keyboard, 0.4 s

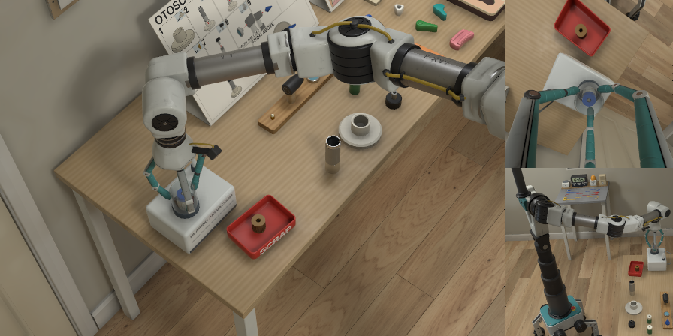R -225 1443 947, 0 100 0, -66 0 -75, 46, tips 0 -29 198, 27 12 199, -24 18 199. Base. Camera 2350, -5 82 57, 100 6 0

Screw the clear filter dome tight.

> q2 x18 thumb 0 -37 13 index 47 22 22 middle -41 33 22
